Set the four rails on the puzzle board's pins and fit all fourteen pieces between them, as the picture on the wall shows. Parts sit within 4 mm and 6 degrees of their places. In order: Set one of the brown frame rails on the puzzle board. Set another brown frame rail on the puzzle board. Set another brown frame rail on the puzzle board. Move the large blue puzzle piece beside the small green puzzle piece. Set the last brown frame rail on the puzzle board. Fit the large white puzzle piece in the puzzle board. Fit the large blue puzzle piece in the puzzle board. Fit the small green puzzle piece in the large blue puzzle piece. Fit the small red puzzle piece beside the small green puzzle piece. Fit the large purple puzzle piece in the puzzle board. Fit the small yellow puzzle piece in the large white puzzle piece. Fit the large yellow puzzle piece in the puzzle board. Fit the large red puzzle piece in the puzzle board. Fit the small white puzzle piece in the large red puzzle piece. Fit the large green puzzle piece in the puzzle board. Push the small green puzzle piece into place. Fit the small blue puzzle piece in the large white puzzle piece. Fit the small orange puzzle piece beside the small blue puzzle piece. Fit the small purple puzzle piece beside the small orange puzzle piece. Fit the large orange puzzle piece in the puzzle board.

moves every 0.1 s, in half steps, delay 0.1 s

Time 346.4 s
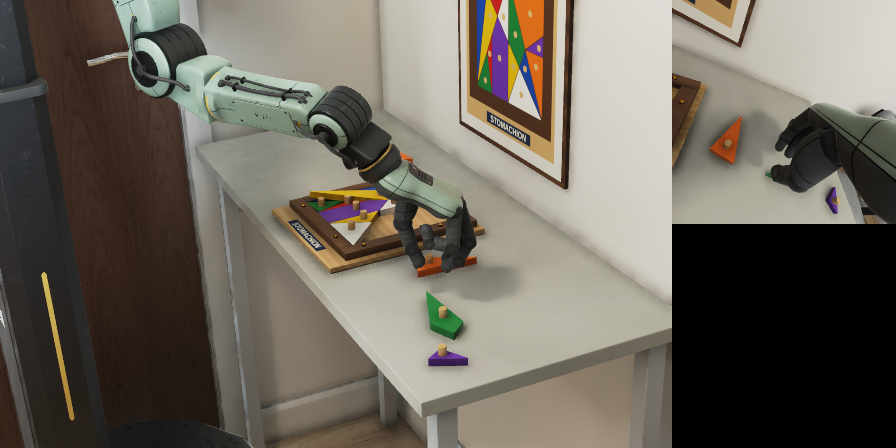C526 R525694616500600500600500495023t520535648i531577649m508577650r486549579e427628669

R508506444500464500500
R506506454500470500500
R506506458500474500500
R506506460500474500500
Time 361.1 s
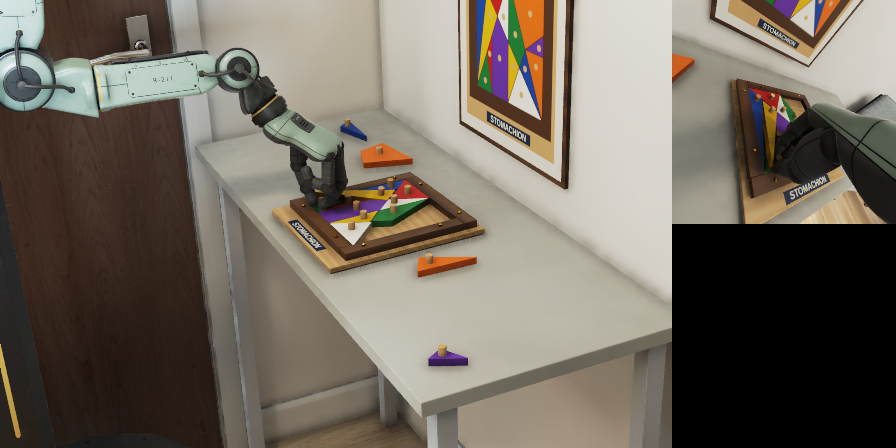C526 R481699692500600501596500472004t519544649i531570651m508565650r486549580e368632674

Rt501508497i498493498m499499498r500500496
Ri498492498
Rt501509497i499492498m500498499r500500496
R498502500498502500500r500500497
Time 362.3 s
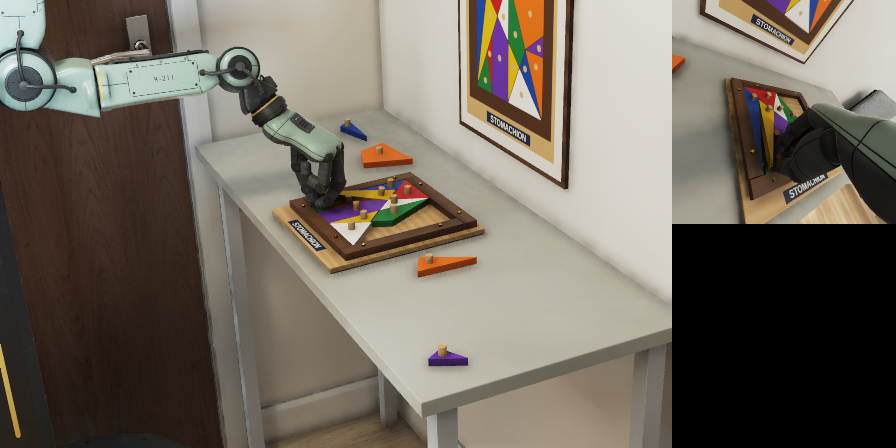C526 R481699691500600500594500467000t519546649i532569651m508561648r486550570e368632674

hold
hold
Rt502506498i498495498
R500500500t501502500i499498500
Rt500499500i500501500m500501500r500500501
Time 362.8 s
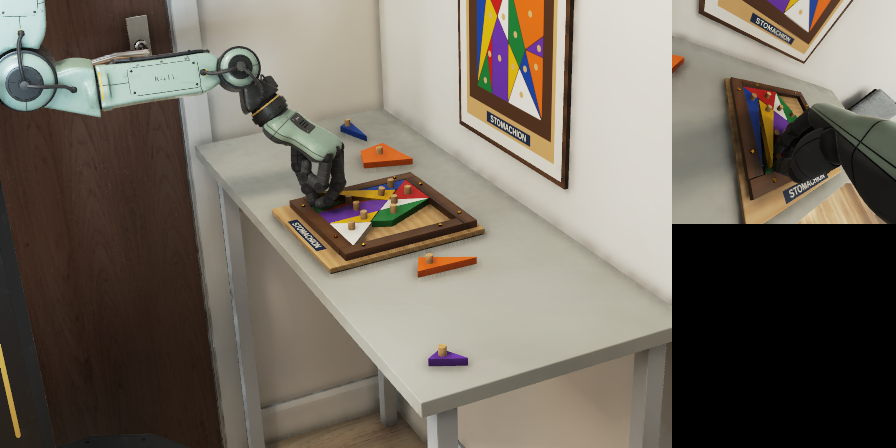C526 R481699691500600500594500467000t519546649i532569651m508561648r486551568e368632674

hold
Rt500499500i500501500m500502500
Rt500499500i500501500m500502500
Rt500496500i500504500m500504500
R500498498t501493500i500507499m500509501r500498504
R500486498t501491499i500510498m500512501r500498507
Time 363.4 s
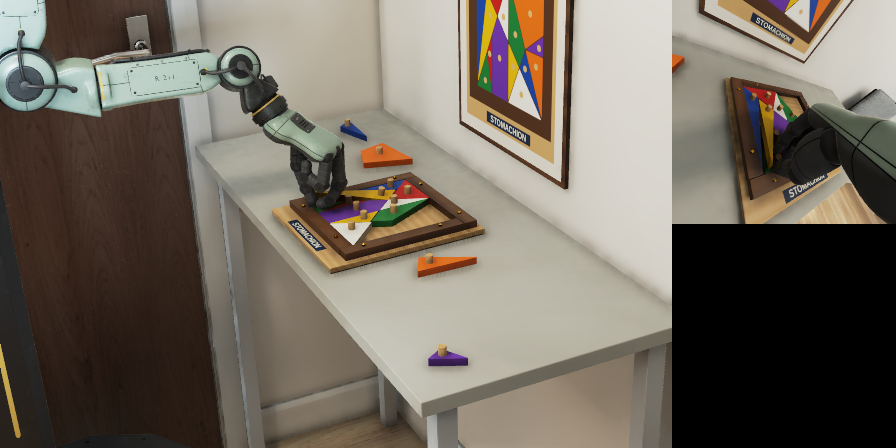C526 R481699691499600500594501467007t518543649i532572651m508565648r486551569e369632674

R498474498t501494500i499505499m500510501r500497508
R500464500i499501500r500499506
R504462500500496500500r500500504
R518476502500488500500i500498500r500500503
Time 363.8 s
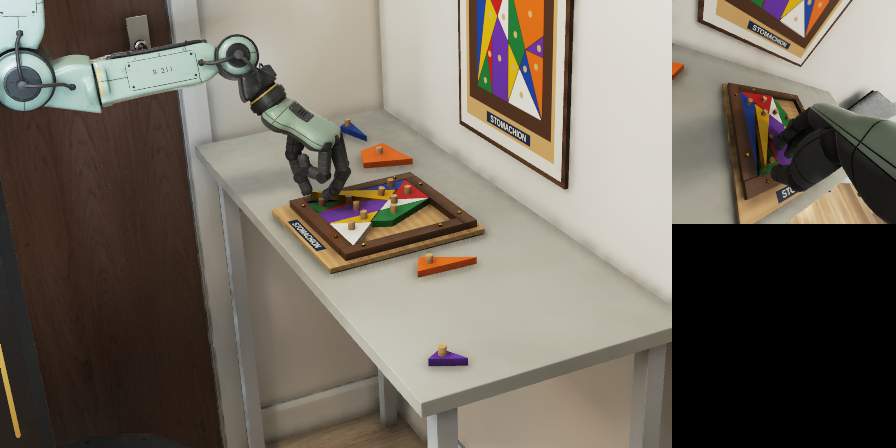C526 R481693691500600500594500467023t519535649i531578650m508576649r486548577e368632674

R532492506500476500500i500499500
R546500510500462500500
R556502512500454500500
R560504512502452498500
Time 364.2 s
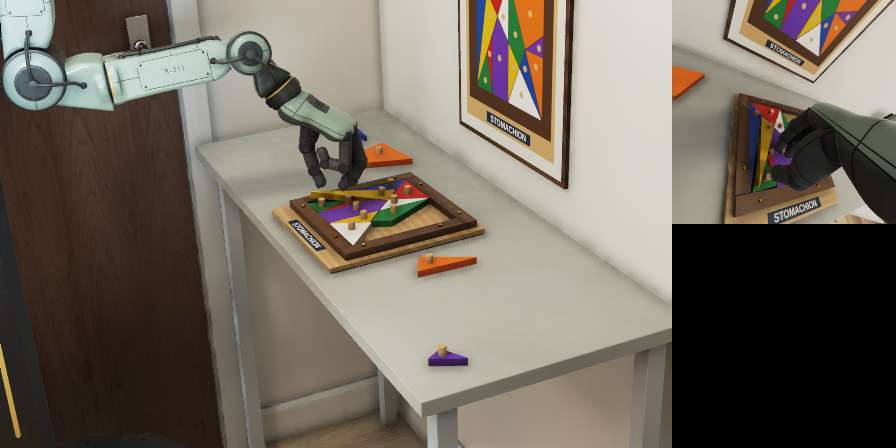C526 R489691692499600500599501489022t519535649i531577650m508576649r486548580e372632676

R560504510502450498500
R562504510500450498500
R560506510500452498500
R546506508502462500500
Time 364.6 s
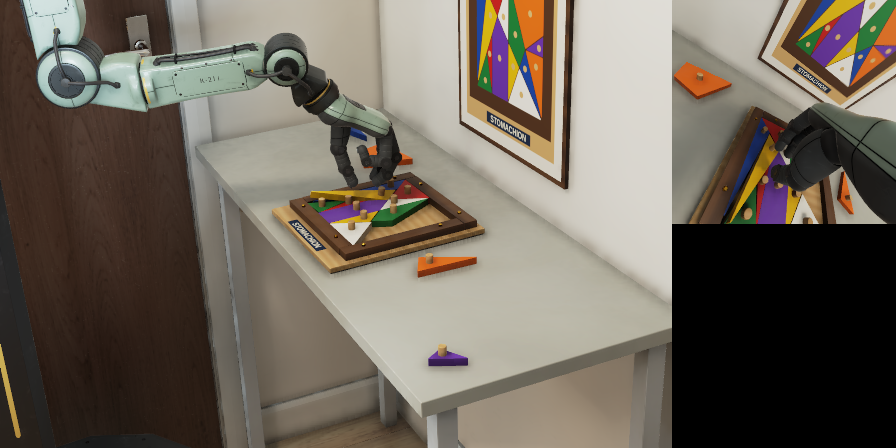C526 R502692695500600500596500527022t519535649i531577650m508576649r486548580e386633678

R532504506502474500500
R516502504500486498500
hold
R498500500500500500500
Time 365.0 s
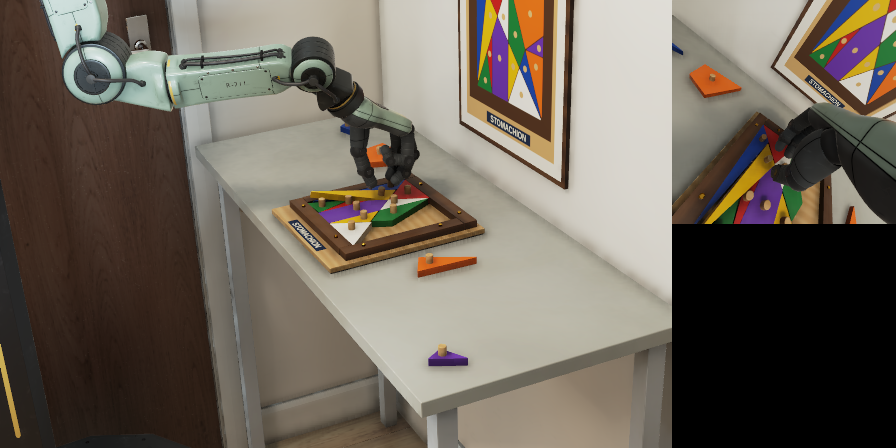C526 R508693696500600500590500543022t519535649i531577650m508576649r486548580e397632678

hold
R498498500500502500500
R486490498500512500500
R468486494500522500500
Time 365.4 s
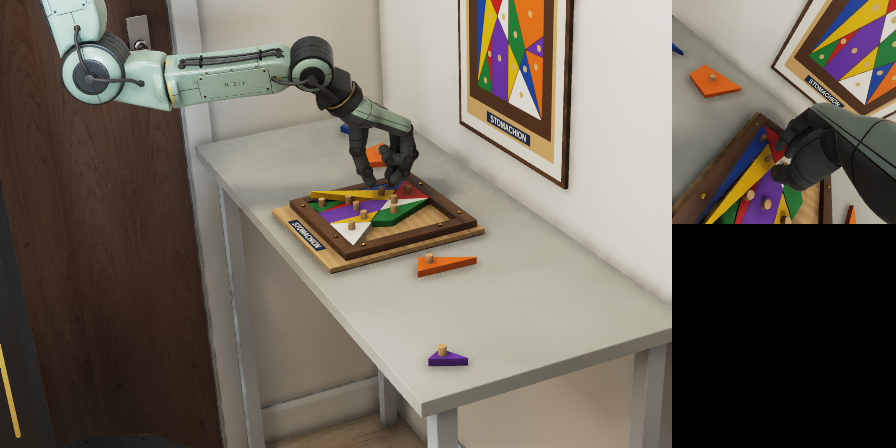C526 R508693696500600500591500541022t519535649i531577650m508576649r486548580e397632678

R450490492500536500500
R438498490500546500500
R434500490500550500500
R434502490500550502500
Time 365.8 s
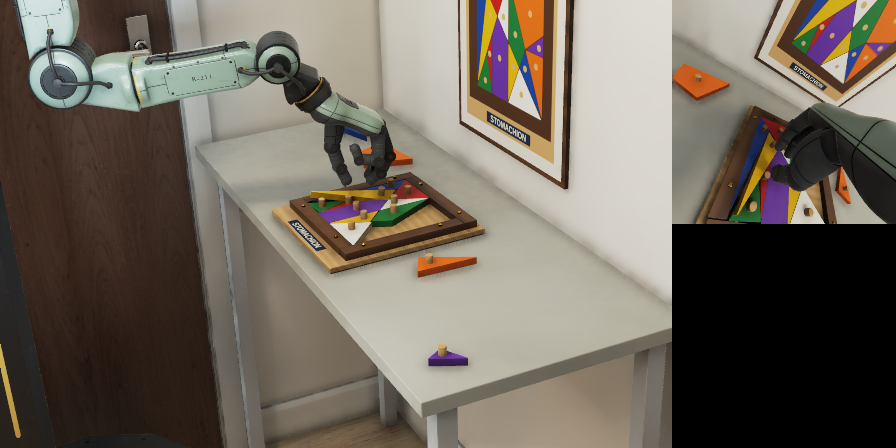C526 R496691694500600501599500513022t519535649i531577650m508576649r486548580e383633678

R436504490500548502500
R444502490498544500500
R456500492498534500500
R472502494500522500500
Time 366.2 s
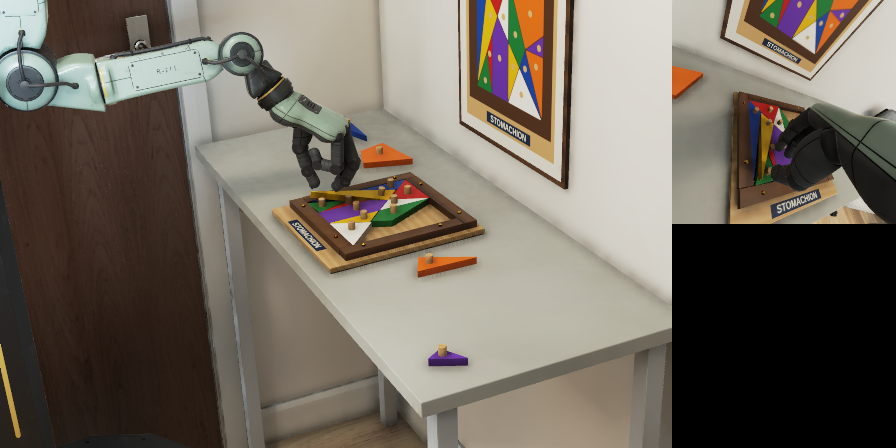C526 R483691692501600500598500478022t519535649i531577650m508576649r486548580e369632675

hold
R498502500
hold
hold
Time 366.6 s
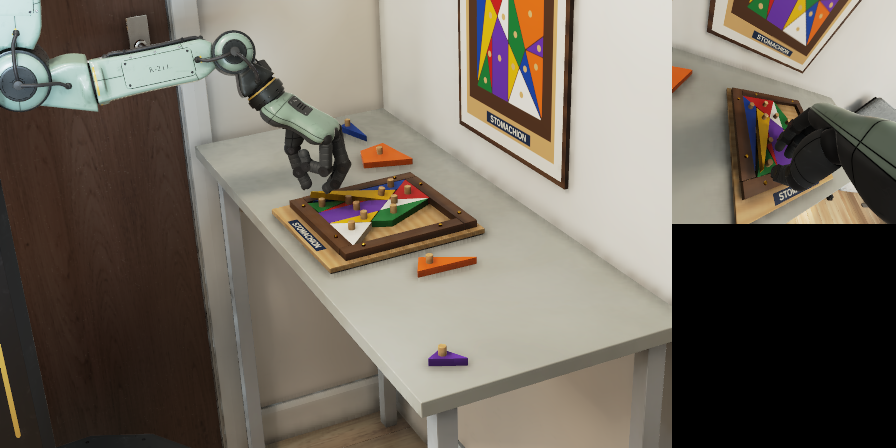C526 R480691691501600501596499472022t519535649i531577650m508576649r486548580e366632674

hold
R502510500500500502500
R502520502
R502524502
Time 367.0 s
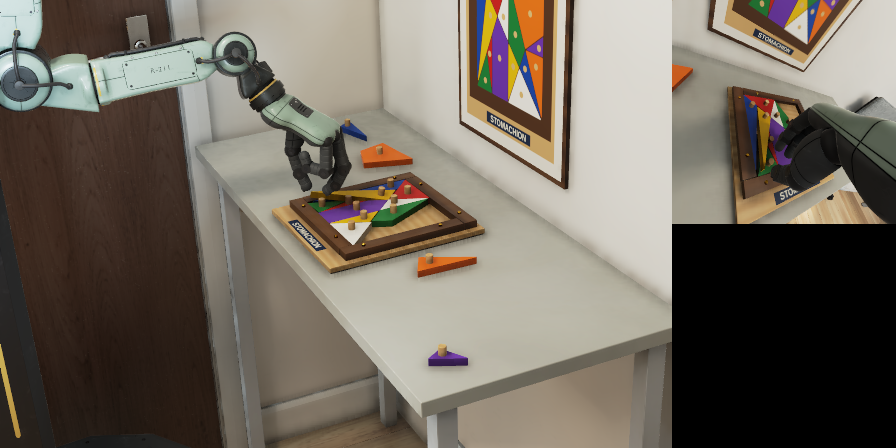C526 R481693691500600500596500472022t519535649i531577650m508576649r486548580e367632674

R500526502
R500524500
R500518500
R500510500
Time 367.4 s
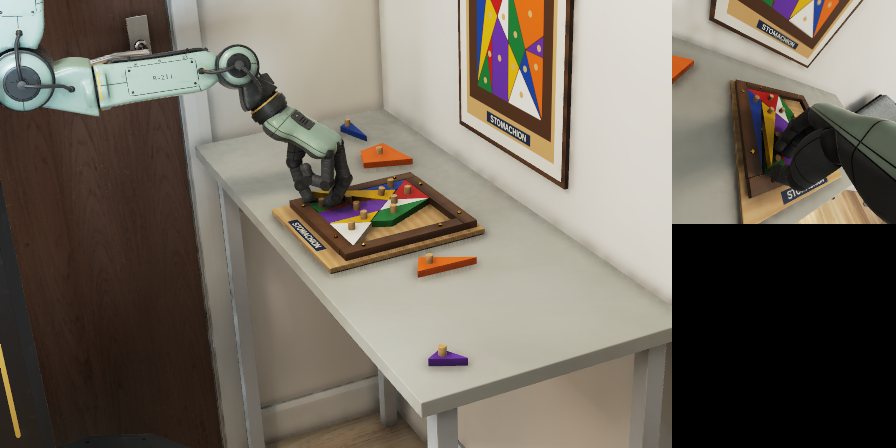C526 R481698691500600500596501472022t519535649i531577650m508576649r486548580e368632674

R500506500
hold
hold
Rt500504500i500496500m500497501
Rt500506500i500494500m500496501
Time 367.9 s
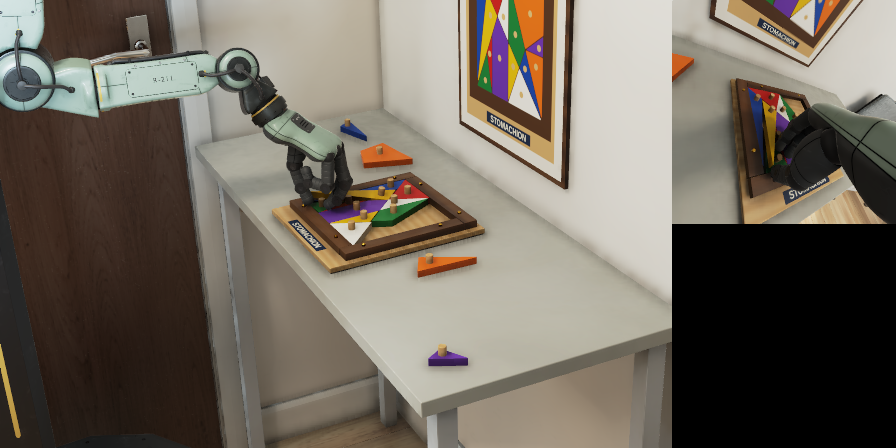C526 R481699692500600501596500472022t519536649i531577650m508576649r486548580e368632674

Rm500495500
Rt500507500i500494500m500494500
Rt500506500i500494500m500494500
Rt500507500i500494500m500495500
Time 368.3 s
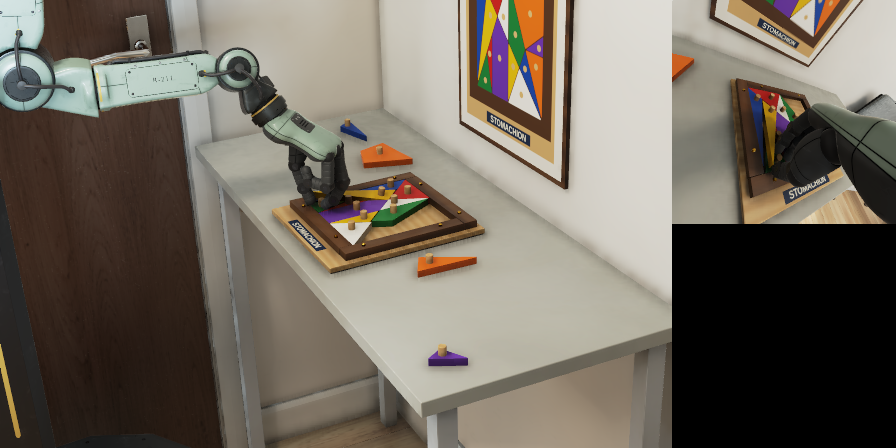C526 R481699692500600501596500472011t519540649i531570650m508570650r486548580e368632674

Rt500507499i499500499m500494499
Rt500503499i499497499m500499499
Rt501507498i499495499m500498499r500500499
Rt501508497i499492498m500498499r500500496
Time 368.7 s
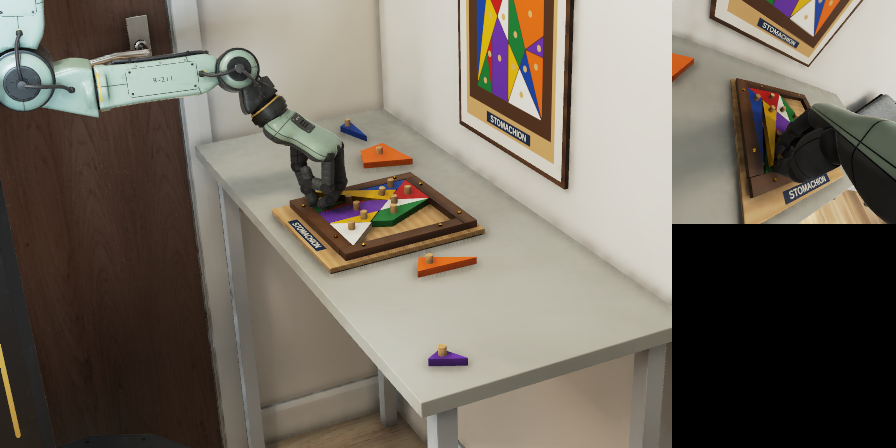C526 R481699692500600501596500472003t519545649i531569651m508565649r486548580e368632674

hold
Rt501509497i498492497m500498499r500500496
Ri498493498r500500497
Rr500500497
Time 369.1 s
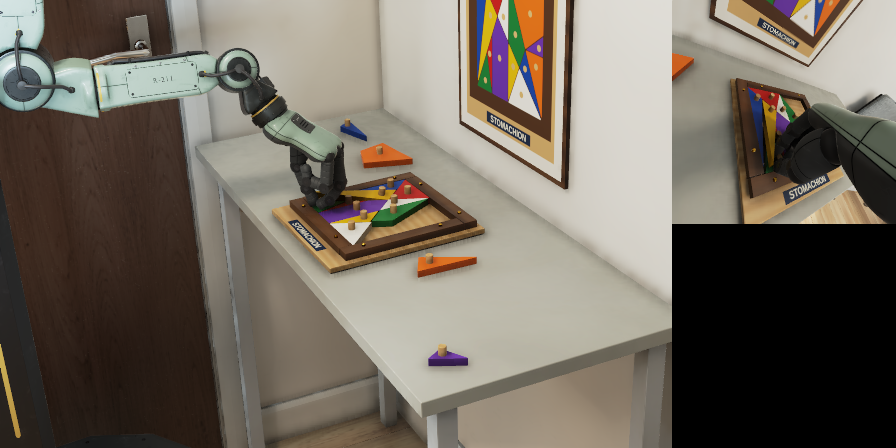C526 R481699692500600501596500472001t519545649i531568651m508563648r486548575e368632674

Rt502508498r500501497
R500500498498504502500r500501497
R498500498498508502500
R498502498500510500500r500501497
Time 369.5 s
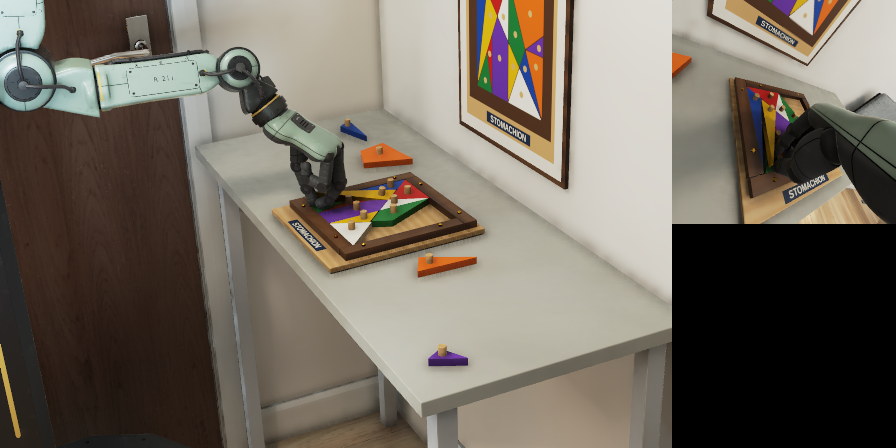C526 R481699691499600500595501470001t519545649i531568651m508562648r486549571e368632674

R498502498500512500500
R498500498500510500500
R498502498500508500500r500501498
hold
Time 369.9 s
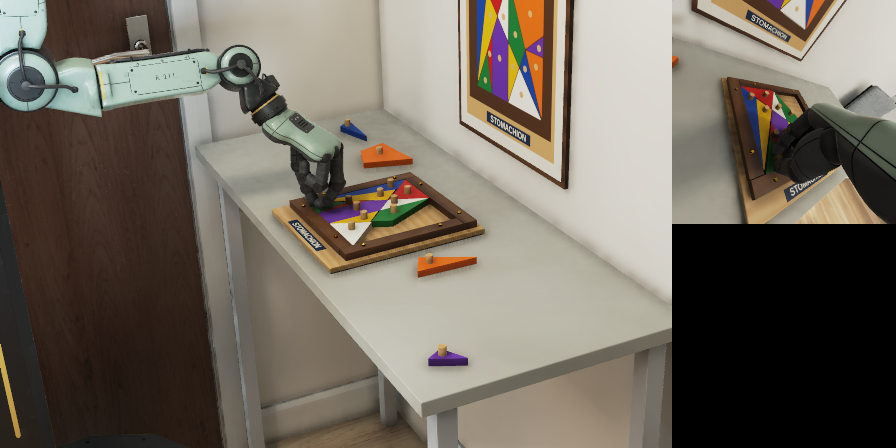C526 R480699691500600500593500462001t519546649i531569651m508562648r486550569e369632674

hold
R498500498t502505498i499494498r500501500
Rt501502499i500498499r500500501
Rt500499500i500501500
R498500500m500501500
Rt500499500i499501500m500502500
Rt500499500i499501500
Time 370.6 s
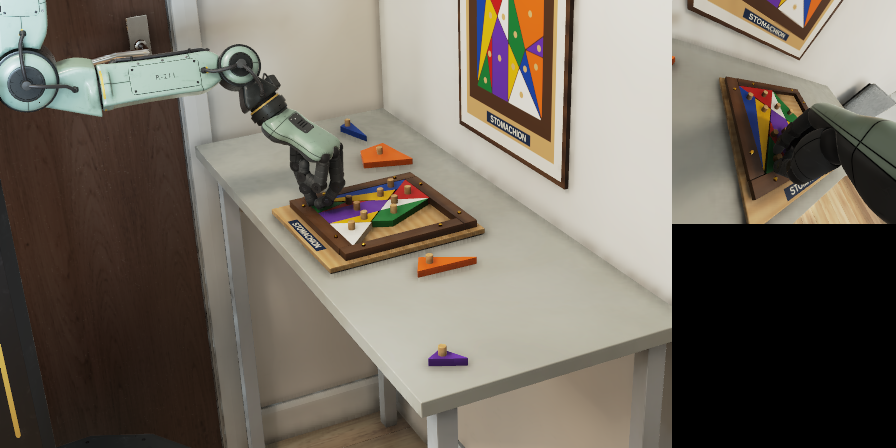C526 R480699691500600500592500461003t519545649i532571651m508563648r486551568e369632674

Rt500497500i499503500m500504500
Rt500494500i499507499m500508501r500499503
Rt501491500i500511499m500511501r500499506
Ri500506498r500497508
Rt501494500i500501499m500506501r500499507
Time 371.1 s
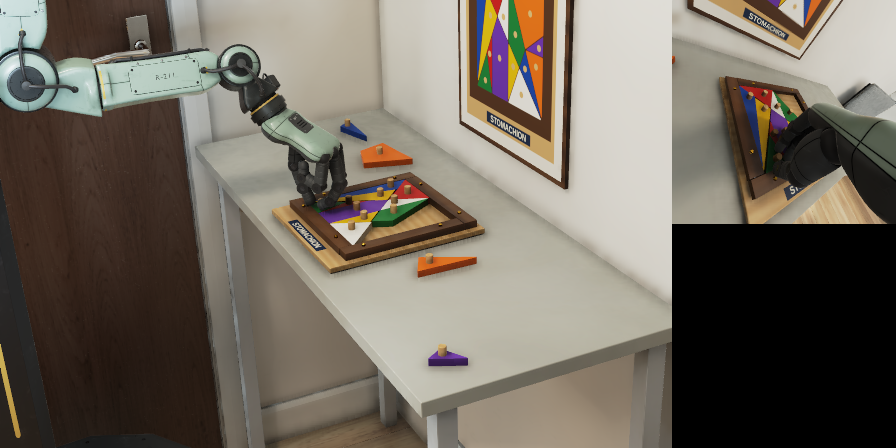C526 R480699691500600500592500461015t519540648i530577650m508571649r486550571e369632674

R500494500t500496500i500497500r500499505
R500478500r500500503
R500466504
R502472516500492500500t500501500i500499500r500500501
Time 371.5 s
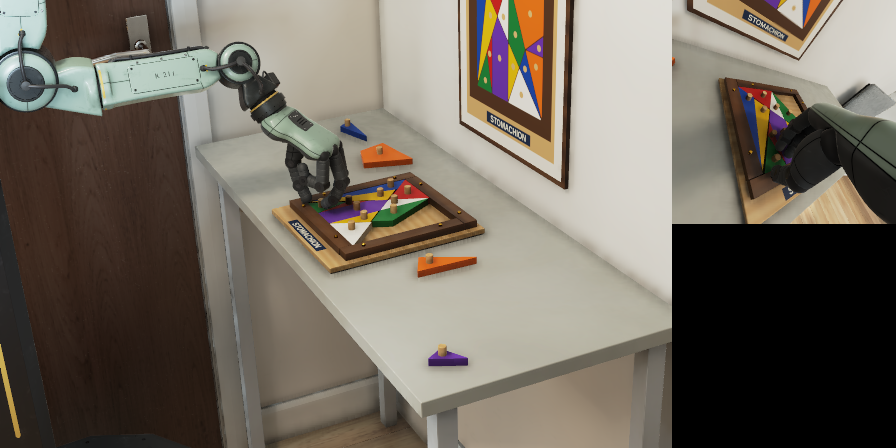C526 R480697691500600500592500461024t519534648i531578650m508577650r486548579e369632674

R506484534500482500500
R512492562500468500500
R516498588500456500500
R516500604500446500500
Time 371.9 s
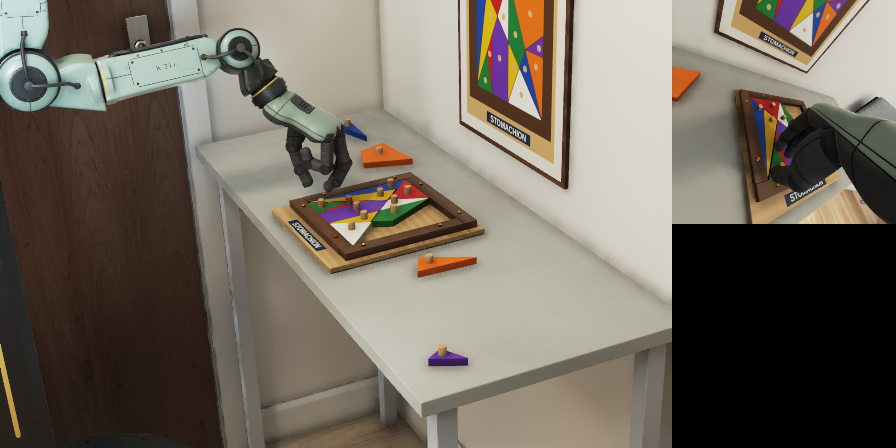C526 R481693699500600500597500475023t519535648i531577650m508577650r486548579e370632673

R518500614502442500500
R518500616502440502500
R518498618502440500500
R518498618504440500500
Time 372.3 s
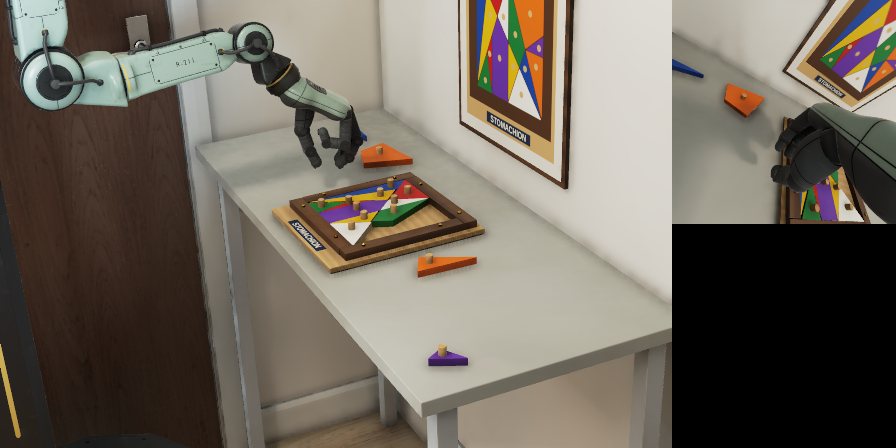C526 R484693720500600499599500511023t519535648i531577650m508577650r486548579e379633676

R520500616504440500500
R520498616504440500500
R518498616504440500500
R518498616502440500500
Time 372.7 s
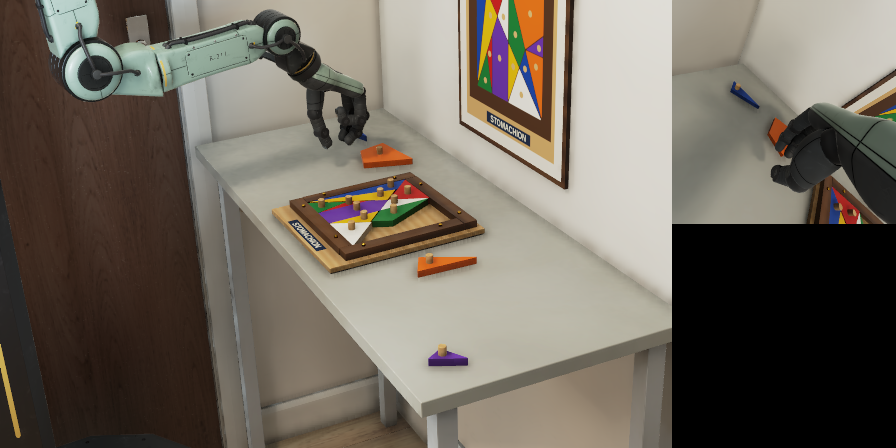C526 R489693749500600499581501559023t519535648i531577650m508577650r486548580e393632684

R520500614502442500500
R518502608504444500500
R516502600504448500500
R514504584502456500500
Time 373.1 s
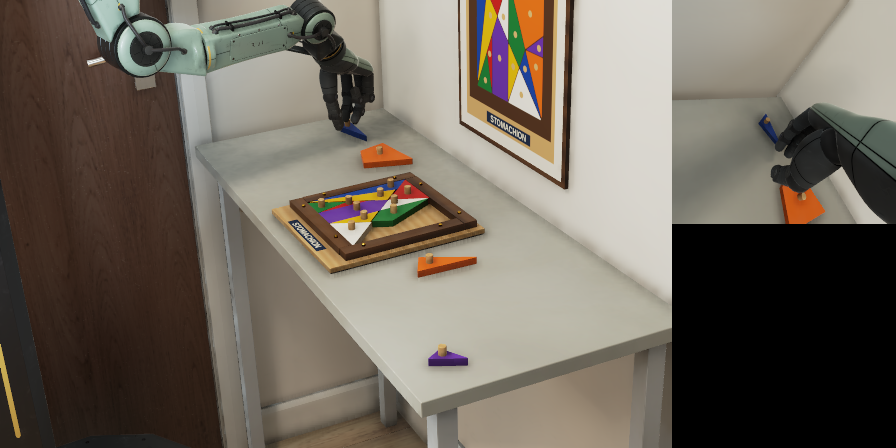C526 R492693774500600499547500588023t519535648i531577650m508577650r486548580e411627697

R512508570502464500500
R510510560502470500500
R510510552502474500500
R508510542502478500500
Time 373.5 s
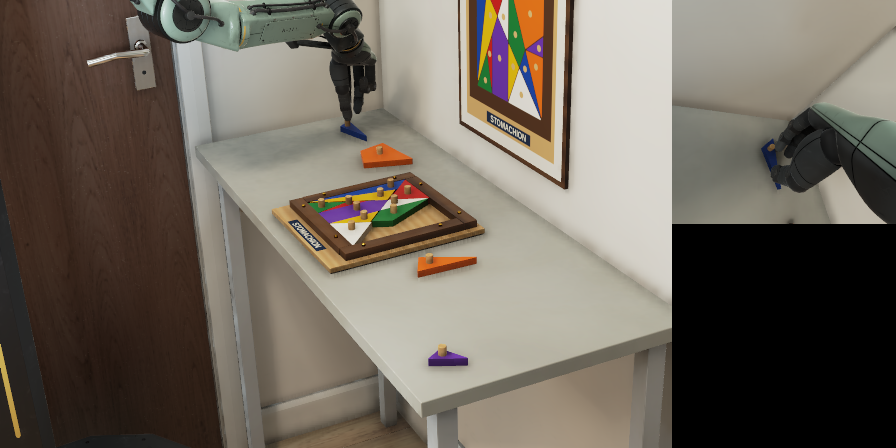C526 R495695791500600500520500598023t519535648i531577650m508577650r486548580e427617711

R504508528502486500500
R500502512500494500500
hold
hold
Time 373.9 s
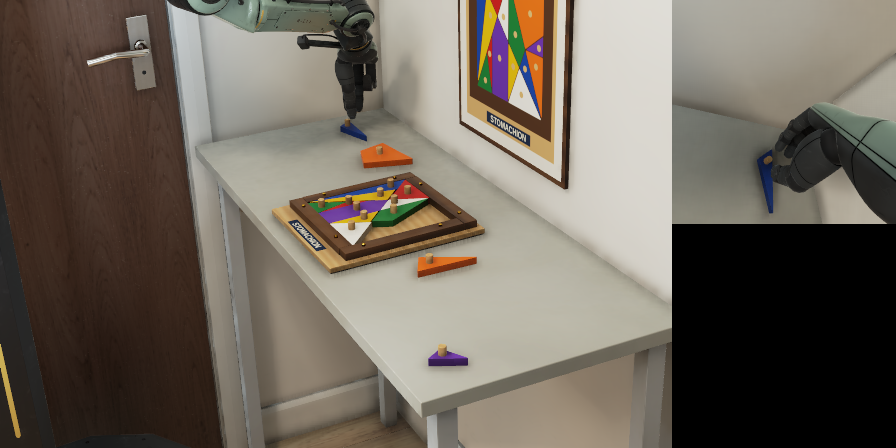C526 R496697797500600500508500600023t519535648i531577650m508577650r486548580e434609718

hold
R492508500t500502500i500497500m500497500
R482518502502502500500t500504500i500495500m500495500
R484524502i500495500
